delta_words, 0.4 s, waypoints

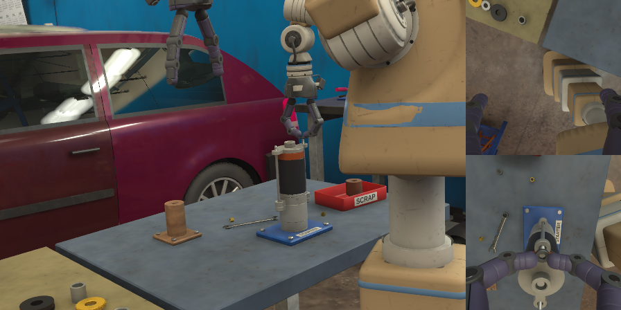R 151 242 1370, 0 100 0, 66 0 -75, 9, tips 0 -14 130, 0 12 130. L -61 44 927, 0 100 0, 44 0 90, 126, tips 0 75 146, 0 -74 147. Base. Camera 470, -1 19 98, 100 7 0

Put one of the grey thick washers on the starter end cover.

R down 3 close 9t500503498i500495498 L right 0 B500500500
